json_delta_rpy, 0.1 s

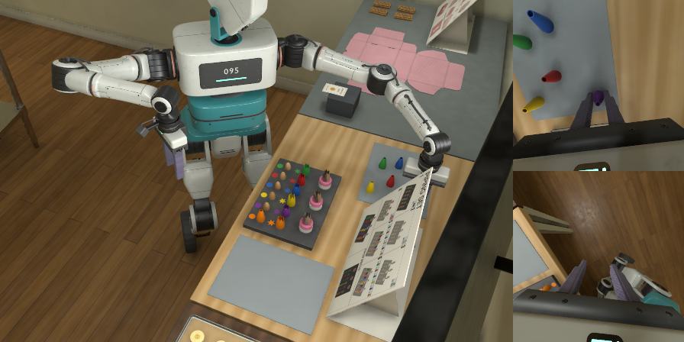R 381 -220 175, 0 0 -100, -94 -34 0, 57. L 540 538 20, 0 0 -100, 58 82 0, 26. Base. Camera 1446 -227 1223, -68 17 -71, 22 98 2

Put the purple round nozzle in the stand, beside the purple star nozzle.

{"left": {"position": {"x": -2.1, "y": -3.5, "z": 16.1}, "grip": 0.00}}
